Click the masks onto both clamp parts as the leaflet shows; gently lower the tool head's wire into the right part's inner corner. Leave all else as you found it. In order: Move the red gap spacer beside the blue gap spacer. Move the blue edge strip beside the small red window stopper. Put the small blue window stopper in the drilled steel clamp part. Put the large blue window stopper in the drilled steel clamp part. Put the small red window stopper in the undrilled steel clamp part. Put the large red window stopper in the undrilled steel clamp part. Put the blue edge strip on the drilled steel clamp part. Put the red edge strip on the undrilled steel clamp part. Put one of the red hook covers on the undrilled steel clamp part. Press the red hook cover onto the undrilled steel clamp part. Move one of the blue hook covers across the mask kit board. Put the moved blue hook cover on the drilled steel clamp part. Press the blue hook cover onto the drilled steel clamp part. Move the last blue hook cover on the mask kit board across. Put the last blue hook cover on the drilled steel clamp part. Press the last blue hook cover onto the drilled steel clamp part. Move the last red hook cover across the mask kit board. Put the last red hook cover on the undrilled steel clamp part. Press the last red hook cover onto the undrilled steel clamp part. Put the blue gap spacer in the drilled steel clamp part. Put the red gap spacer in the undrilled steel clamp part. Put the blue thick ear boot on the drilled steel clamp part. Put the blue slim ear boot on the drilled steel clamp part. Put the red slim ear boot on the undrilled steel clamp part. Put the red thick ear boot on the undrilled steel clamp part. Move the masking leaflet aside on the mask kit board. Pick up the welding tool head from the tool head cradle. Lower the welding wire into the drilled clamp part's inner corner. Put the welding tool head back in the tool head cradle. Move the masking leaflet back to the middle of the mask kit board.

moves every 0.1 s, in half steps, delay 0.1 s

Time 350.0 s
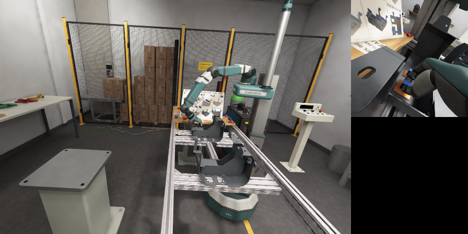C520 R552626550503596527600497498009t515535624i520559625m504559625e573507550

R502506501
R502506501
R500504500
R500504500
R500506500
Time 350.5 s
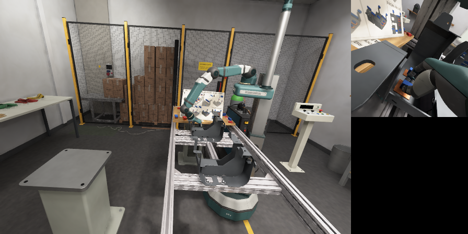C520 R552628550503596527600497498009t515535624i520559625m504559625e573508550

R500508500
R500500500
hold
hold
hold
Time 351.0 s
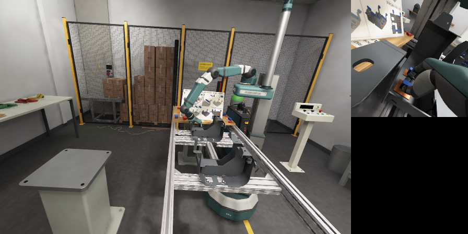C520 R552628550503596527600497498009t515535624i521559625m504559625e573508550

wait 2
R503502504
R504502505
R506504506498500499500
R506504506
R506504506
hold
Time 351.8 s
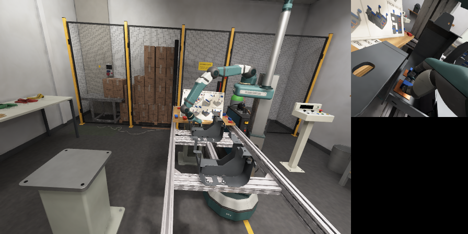C520 R553628551503596526600497499009t514535624i520558625m504559625e573507550

R504506502500500500500
R500508500
hold
hold
hold
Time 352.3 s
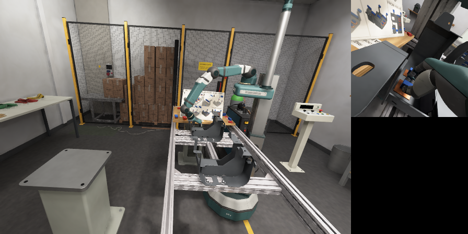C520 R553628551503596526600497498009t514535624i520558625m504559625e573508550

R500500500
hold
hold
hold
R500500500
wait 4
Rt502516494m500493496
hold
hold
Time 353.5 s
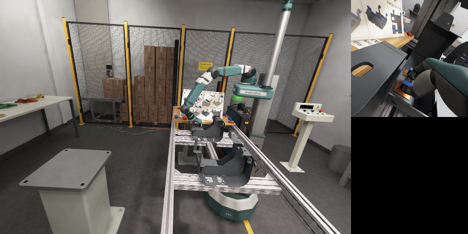C520 R553628550503596526600497499009t515535624i520558625m504559625e573508550

Rt502513496i500491497m500495498
Rt501505499i500497499m500498499
Rt500499500i500501500m500501500
Rt500497500i500503500m500503500
Rt500495500i500505500m500505500
Rt500494500i500506500m500506500
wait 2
